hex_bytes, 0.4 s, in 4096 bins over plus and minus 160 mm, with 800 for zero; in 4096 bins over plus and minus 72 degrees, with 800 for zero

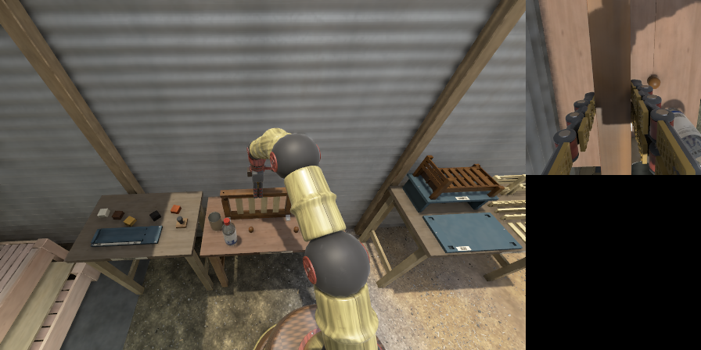R -23 850 677, 0 100 0, 6 0 -100, 36. Camera 1082, 0 73 68, 100 0 0

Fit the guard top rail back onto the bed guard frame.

7FF7FE88E800800800CE0
